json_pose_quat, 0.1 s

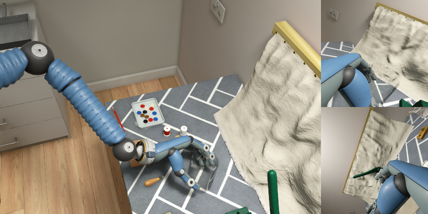R 628 -220 313, 37 93 8, 89 -33 -32, 154, tips 26 -17 196, 37 167 199, 7 168 200, -22 168 194. L 886 141 80, 54 -64 -56, -77 -64 -1, 90, tips 27 -11 198, 37 -125 200, 7 -129 199, -22 -124 194. Camera 558 -307 1094, 21 60 -77, 95 -30 2
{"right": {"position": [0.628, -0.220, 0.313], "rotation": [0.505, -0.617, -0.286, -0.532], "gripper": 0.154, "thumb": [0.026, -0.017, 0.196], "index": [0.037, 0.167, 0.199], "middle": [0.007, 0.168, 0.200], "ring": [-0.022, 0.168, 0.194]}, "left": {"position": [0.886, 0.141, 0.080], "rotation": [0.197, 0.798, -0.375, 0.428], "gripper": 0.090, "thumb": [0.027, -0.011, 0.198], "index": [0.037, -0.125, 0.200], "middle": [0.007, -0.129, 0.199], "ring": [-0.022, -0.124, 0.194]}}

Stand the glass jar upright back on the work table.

{"right": {"position": [0.629, -0.220, 0.313], "rotation": [0.505, -0.617, -0.287, -0.532]}, "left": {"position": [0.886, 0.141, 0.079], "rotation": [0.200, 0.798, -0.373, 0.430], "gripper": 0.075, "thumb": [0.027, -0.027, 0.198], "index": [0.036, -0.116, 0.199], "middle": [0.007, -0.124, 0.199], "ring": [-0.022, -0.121, 0.194]}}
